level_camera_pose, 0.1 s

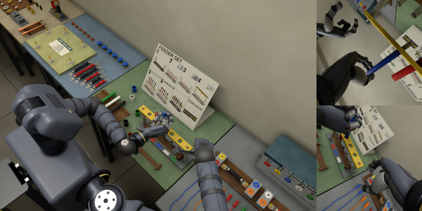R 165 1025 507, 0 100 0, 19 0 98, 50, tips 15 14 124, 24 79 125, 7 79 125, -10 40 66, -21 39 59. L 29 963 671, 28 -10 95, -96 0 28, 11, tips 16 -33 124, 24 -59 125, 7 -59 125, -10 -43 56, -22 -42 51. Base. Camera 2027, 0 80 60, 100 0 0
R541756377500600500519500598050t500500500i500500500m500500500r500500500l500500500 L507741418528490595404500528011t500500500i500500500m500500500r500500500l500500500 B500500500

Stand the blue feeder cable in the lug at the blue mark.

Rl500500499 L507741418528489595404500528000t502477491i497512495m499511495r500501500l501500500
